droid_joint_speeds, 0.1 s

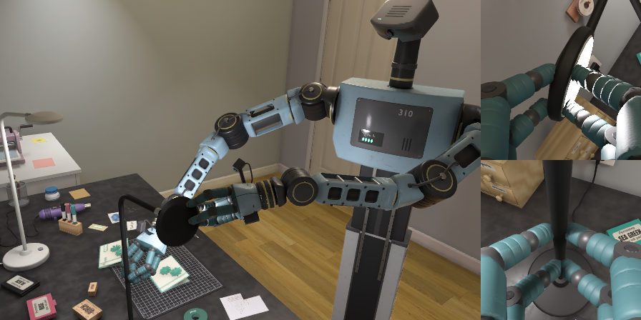R joints 47 59 -80 58 -50 2 -136, 625 -494 219, 81 0 -59, 0 -100 0, 6, tips 19 -13 130, 19 10 131, -19 5 130, -19 -5 130. L joints 64 -18 -59 44 -139 21 -131, 646 -268 491, 61 -75 -25, -66 -31 -68, 7, tips 18 14 130, 19 -9 130, -19 -16 132, -19 8 129. Torso joints 885. Camera 1195 144 878, -81 -46 -36, -51 86 4

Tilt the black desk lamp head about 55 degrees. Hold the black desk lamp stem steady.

[0.02, 0.01, -0.03, 0.02, 0.00, -0.01, 0.01, 1.00, 0.000, 0.000, 0.000, 0.000, 0.000, 0.000, 0.000, 0.000, 0.000, 0.000, 0.000, 0.000, -0.01, 0.01, 0.00, 0.03, -0.02, 0.01, 0.02, 1.00, 0.000, 0.000, 0.000, 0.000, 0.000, 0.000, 0.000, 0.000, 0.000, 0.000, 0.011, 0.006, 0.000]
